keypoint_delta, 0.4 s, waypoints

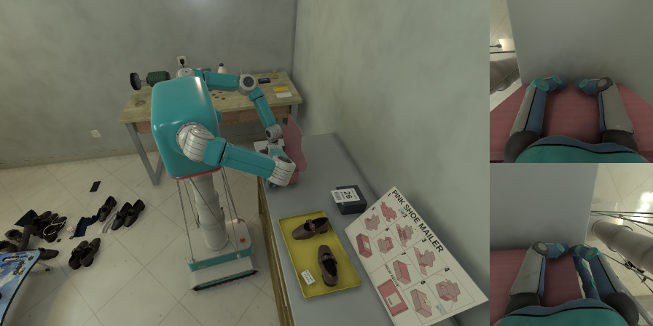R 70 995 911, -11 98 -14, -84 -2 54, 8, tips 0 -15 122, 6 0 123, 0 7 123, -12 0 121. L 101 1003 1138, -2 99 10, 56 -8 83, 14, tips 0 17 121, 16 0 121, 0 -10 121, -10 0 121. Base. Camera 1842, -4 67 74, 100 6 0

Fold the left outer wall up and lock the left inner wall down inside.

R500500499509500496493500507t500495499i506500499m500506499r494500500 L501501499503499507498501500t500502500i502500500m500498500r498500500 B500500500
